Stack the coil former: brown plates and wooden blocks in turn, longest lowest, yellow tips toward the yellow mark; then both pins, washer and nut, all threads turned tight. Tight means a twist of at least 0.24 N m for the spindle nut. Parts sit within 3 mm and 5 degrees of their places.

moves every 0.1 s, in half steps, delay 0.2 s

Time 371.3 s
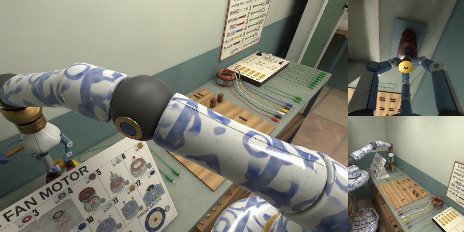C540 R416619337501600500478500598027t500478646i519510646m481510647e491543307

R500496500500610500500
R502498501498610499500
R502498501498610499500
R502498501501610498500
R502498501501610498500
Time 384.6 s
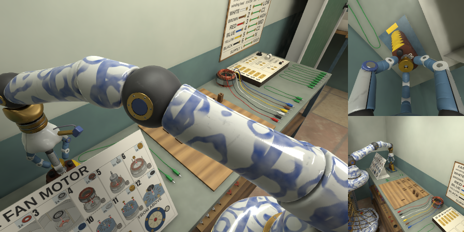C540 R416619337500600500495500400039t500472647i524514647m476514647e494543314

R500498500500396500500
R500500500500398500500
R500500500502408501500
R501500498502420501500
R500500500500440500500
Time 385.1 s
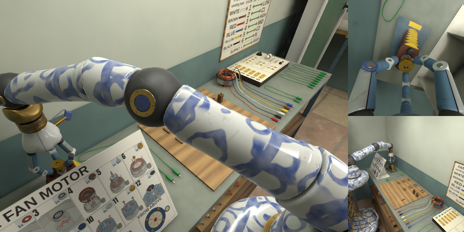C540 R416619337500600500571500430039t500472647i524514647m476514647e494544316

R500500500500460500500
R500500500500480500500
hold
hold
Rt500503500i498499500m503498500
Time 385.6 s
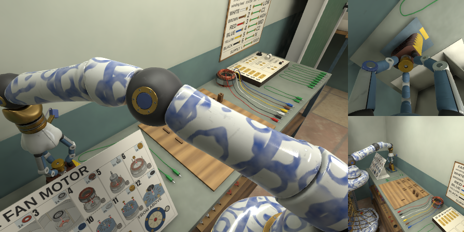C540 R416619337500600500590500457039t500472647i524514647m476514647e494545317

Rt500505500i496498500m505497500
Rt500505500
Rt500505500i496498500m505497500
Rt500503500i496497500m501500500
Rt500500499i496497500
Rt500504498i497498498m506497497
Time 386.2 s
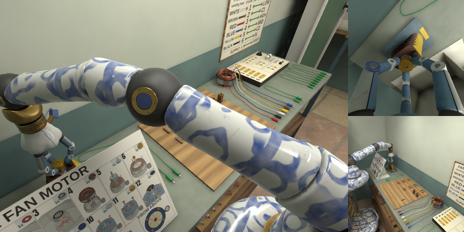C540 R416619337500600500590500457030t500477647i520512647m480512648e494545317

Rt500508497i493496496m511494495
Rt500509497i492495496m511493495
R502498501500504500500
R502498501500512500500
R502498501500534500500
R500498500500558500500t500509497i491495496m511493495
R500498500500582500500i490495496
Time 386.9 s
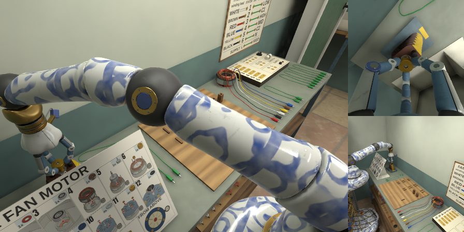C540 R416619337500600500587500450028t500478647i519511646m481511647e494544317

R502498501500600500500t500510496i489495495m512492494
R502500501498608499500t500510496i488494494m513491494
R502498501498610499500
R501498498500610500500
R501498498500610500500
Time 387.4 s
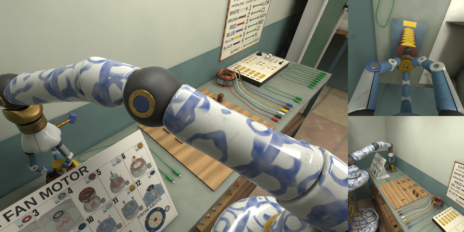C540 R416619337500600500508500400027t500479647i518511646m481511647e494543315

R501498498498610499500
R501498498498610499500
R501498498500610500500
R501498498500610500500
R501498498498610499500
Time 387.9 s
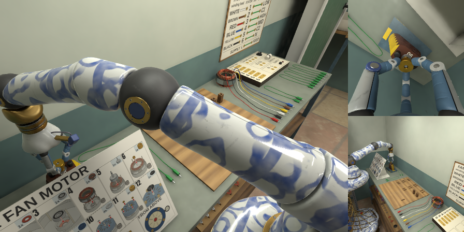C540 R416619337500600500425500434027t500479647i519511646m481511647e493542312

R501498498498610499500
R501498498500610500500
R501498498500610500500
R500498500498610499500
R500498500498610499500
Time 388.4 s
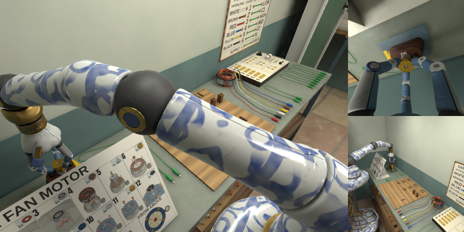C540 R416619337500600501405500531027t500479647i518511646m481511647e491542308

R501498498500610500500
R501498498500610500500
R500498500500610500500m512490493
R500498500500610500500
R500498500500610500500
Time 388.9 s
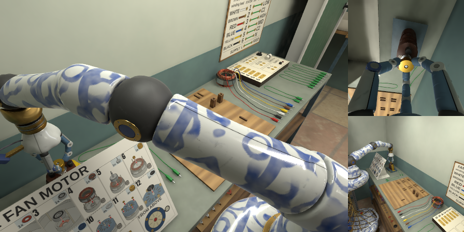C540 R416619337501600500489500599027t500479647i519511646m481511647e490543306

R500498500498610499500
R500498500500610500500
R501498498500610500500
R501498498500610500500
R500498500500606500500
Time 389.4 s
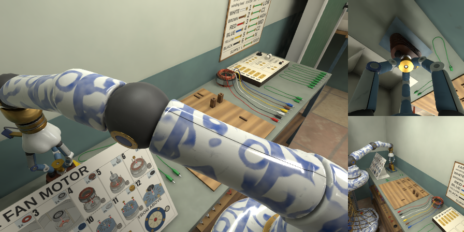C540 R416619337501600499574500568027t500479647i519511646m481511647e489544304

R500498500500596500500
R500498500500582500500
R500498500500560500500
R503498499500540500500i487493494m512493495
R503498499500520500500t500507497i491496496m509496497
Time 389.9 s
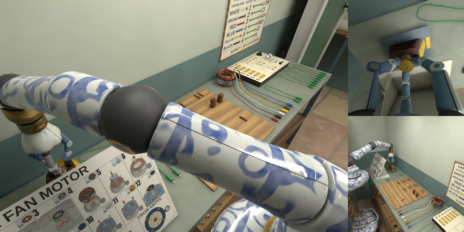C540 R416619337500600499598500482027t500479647i519511646m481509646e489544302

hold
Rt500508497i489495496m510496496
Rt500510496i488495495m511495495
Rt500508497i490496496m509496496
R500498500500498500500t500503499i497499499m503499499
R500498500500490500500t500499500i501500500m499500500
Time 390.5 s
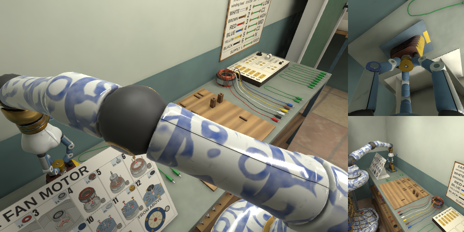C540 R416619337499600499596500474027t500478647i520511646m481509646e489543301

R502498501500472500500t500498500i501501500m499501500
R502500501500452500500t500498500i502501500m499501500
R500500500500426500500t500498500m498502500
R500500500500406500500t500496500i503501500m497502500
R500500500500396500500t500497500
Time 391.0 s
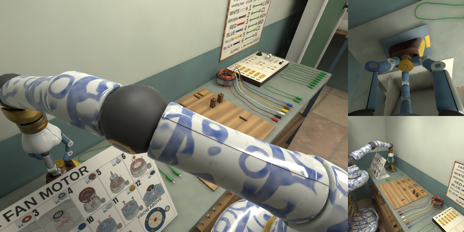C540 R416619337500600499598500519033t500475647i522512647m478511647e489544302

R500500500500394500500m498502500
R500500500500394500500
R500498500501394503500i500501500
R500498500501394503500m500501500
R500498500500394500500
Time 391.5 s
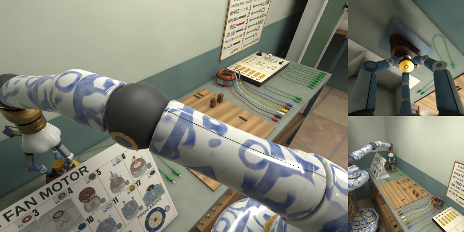C540 R416619337501600500546500589039t500473647i524513647m476513647e490544305

R499500502500394500500
R499502502500394500500
R500500500499394502500
R501500498499394502500
R502498501500394500500
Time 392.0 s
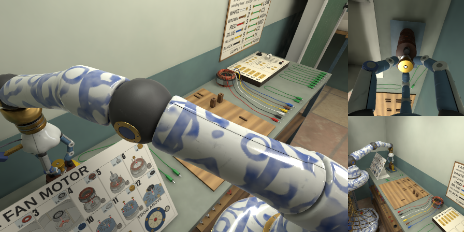C540 R416619337501600500450501586039t500473647i524514647m476514647e490544307

R500498500500394500500
R500500500500394500500
R500500500501394503500
R499500502499396502500
R500500500500396500500
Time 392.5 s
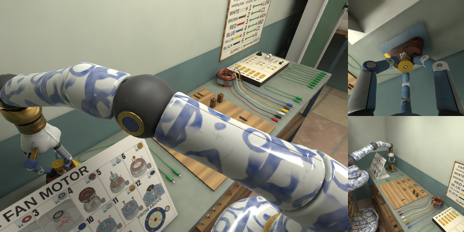C540 R416619337500600500400500504039t500473647i524514647m476514647e492543310

R502500501500406500500
R502498501502418501500
R500498500500440500500
R498500499500462500500
R500500500500480500500
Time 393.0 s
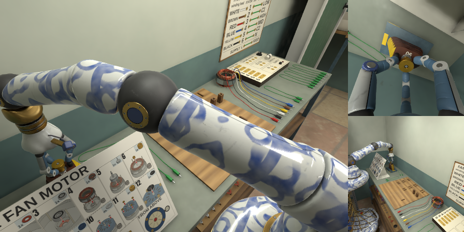C540 R416619337500600500428500431039t500473647i524514647m476514647e492544312

hold
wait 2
Rt500506500i496497500m505497500
hold
Rt500506500i495497500m505497500
R500500500t500501500i499500500m505497500
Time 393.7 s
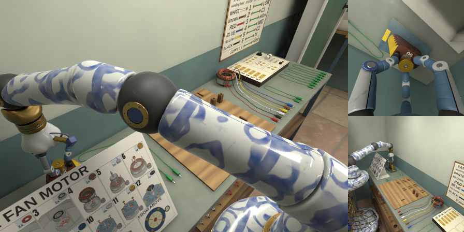C540 R416619337501600500434500425032t500476647i521512647m479512647e492544312

Rt500500499m505497499
Rt500507497i493496497m506497497
Rt500514495i485491493m513493493
Rt500516494i482489491m516491491
R500500500500502500500
R500500500500506500500
R500498500500522500500
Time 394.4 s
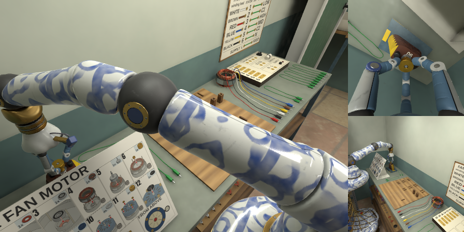C540 R416619337501600500433500426027t500479647i520512647m483510646e492544312

R500498500500546500500
R500500500500570500500
R500500500500588500500
R500498500500596500500t500515493i482489490m515489491
R498498499500600500500t500517492i480488489m518487489
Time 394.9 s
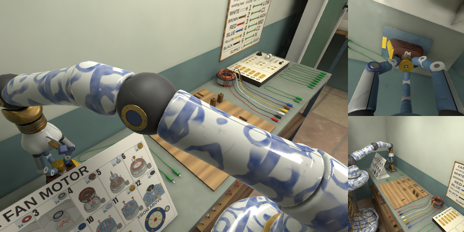C540 R416619337501600500406500467027t500479647i520511647m483511646e492544311

R498500499500600500500t500519491i478487487m520486487
R499498497500600500500i477486487
R499498497500592500500t500520490
R498498499500576500500m521486487
R498498499500564500500
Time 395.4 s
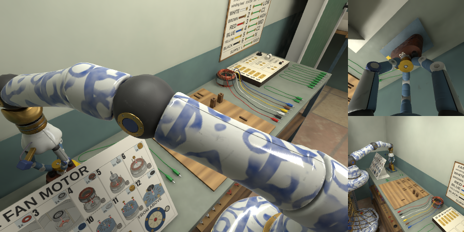C540 R416619337501600500416501555026t500479647i519511646m483510646e491544309

R498498499500560500500
R498498499498560499500
R500498500498560499500
R500498500500560500500i478487487m520485487
R498498499500562500500
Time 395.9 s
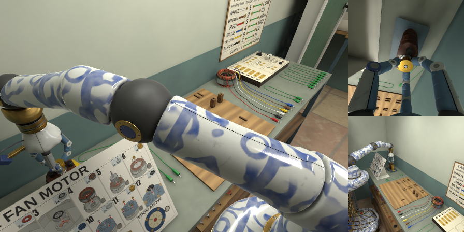C540 R416619337501600499466501594026t500479647i519510646m484511646e490545308

R498498499500562500500
R500498500500560500500m519483487
R500498500500560500500
R498498499500562500500i476490487m518482487
R500498500500552500500
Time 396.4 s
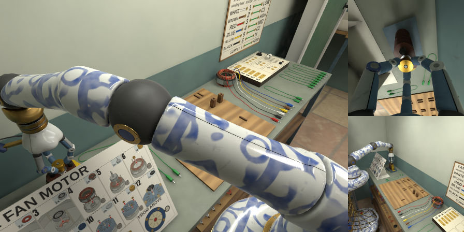C540 R417619337501600499517501599026t500479647i520509646m484512646e490544306

R500498500500536500500m517480487
R500500500500486500500
Ri475492488m516478487
hold
hold
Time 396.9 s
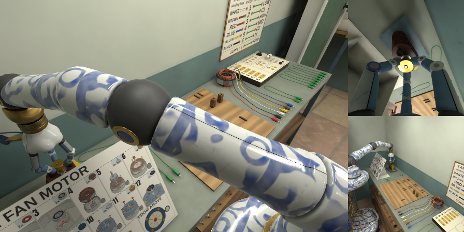C540 R416619337500600499530501595026t500479647i519510646m483511646e490544306

hold
R500500500500516500500t500522489i475488486m521479484
R500500500500532500500t500523488i474487484m522478482
R501500498500538500500t500524488m522477482
R500500500501538498500i473488484m522476482
R500500500501538498500m521476482
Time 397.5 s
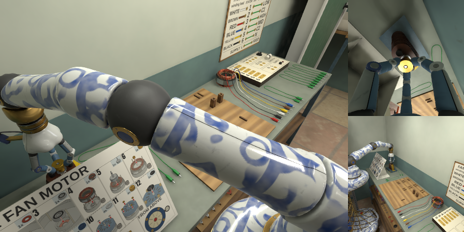C540 R417619337500600498544501590025t500479647i519509646m484512646e490544305

R500500500500534500500m521475482
R500500500500522500500i472489484
hold
Ri472490484m520474482
hold
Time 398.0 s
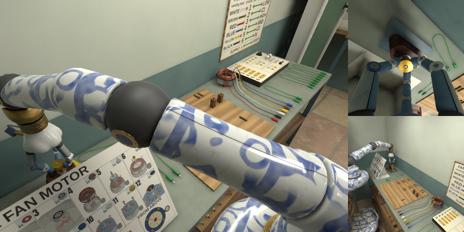C540 R417619337500600499566501575025t500479647i519509646m484512646e490544305

Rt500518491i479491489m518481486
Rt500506498i492497497m506493497
Rt500499500i501500500m499500500
Rt500499500i501501500m499500500
Rt500499500i501501500m498500500
Rt500498500i501501500m498500500
Rt500495500i504503500m494502500
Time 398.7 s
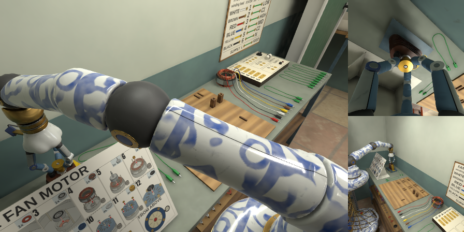C540 R417619337500600499566501575030t500476647i521510646m483514646e489544305

Rt500494499i504504500m492501500
Rt500496499m494500500
hold
hold
Rt500501500
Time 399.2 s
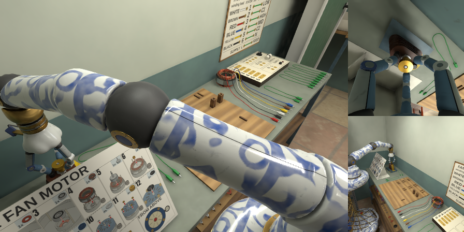C540 R417620337501600499566501575042t500471646i525514646m475515647e489544305

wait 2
R500480500t500494500i505504500m494503500
R502456501t500488500i510506500m490506500
R506432501t500485500i513508500m487507500
R511418501
R522410505
R530414506
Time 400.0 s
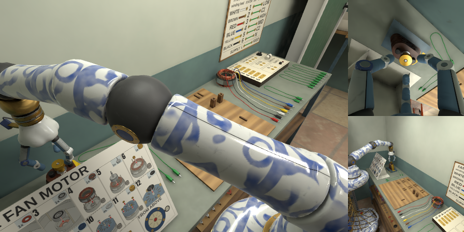C540 R417609337500600499566501575066t500458646i535520647m465520647e491538305

R529434506m499501500
R521456504
R513478502
hold
hold
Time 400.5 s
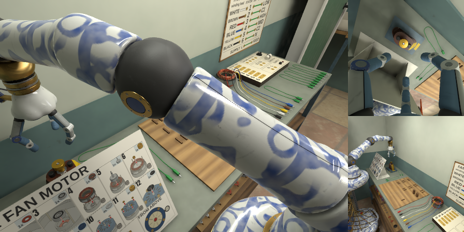C540 R423591338500600499566501575073t500455646i539522646m461522647e497527304

hold
hold
hold
hold
hold
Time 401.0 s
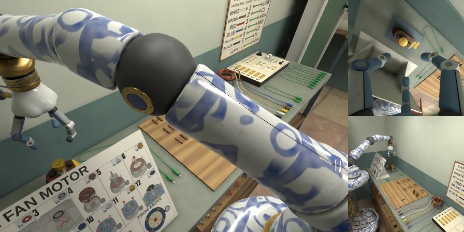C540 R424591338500600499566501575073t500455646i539522646m461522647e497527304

hold
hold
hold
hold
hold
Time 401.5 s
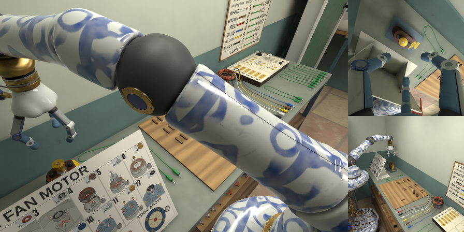C540 R424591338500600499566501575073t500455646i539522646m461522647e497527304

done
